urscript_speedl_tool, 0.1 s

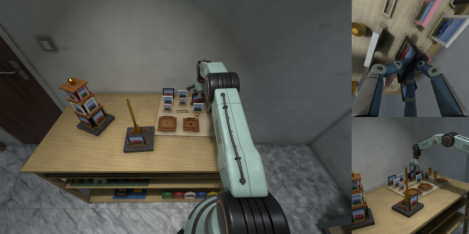R 158 649 819, 1 96 28, 4 -28 96, 9, tips 0 -18 148, 8 5 147, -9 5 147. Base. Head -34 47. Camera 764, 0 74 68, 100 0 0

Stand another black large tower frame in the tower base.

speedl(in_tool([0.000, 0.028, -0.088, 0.00, 0.00, 0.00]), a=5)
rq_move(255)
set_thumb([0.000, 0.000, 0.000])
set_index([0.000, 0.000, 0.000])
set_middle([0.011, -0.003, -0.001])
set_base([0.000, 0.000, 0.00])
set_head([0.00, 0.00])
